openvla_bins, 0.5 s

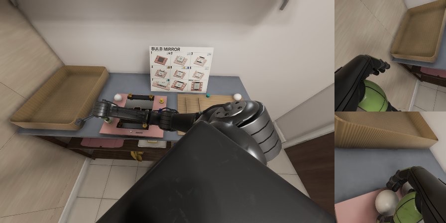R -357 40 675, -2 56 83, -61 -66 44, 56, tips 15 11 124, 24 82 125, 6 82 125, -10 40 65, -22 40 58. L -487 64 161, 0 57 82, 70 59 -41, 96, tips 15 12 123, 21 -106 124, 4 -106 125, -13 -107 122, -28 -104 102. Base. Head -44 55. Camera 620, 0 -57 -82

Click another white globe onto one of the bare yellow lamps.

140 112 108 128 128 128 148 128 128 128 128 128 128 128 128 128 128 128 128 129 128 129 128 128 128 128 128 128 255 128 128 128 128 128 128 128 128 128 128 128 128 128 128 128 128 128 128 128 128
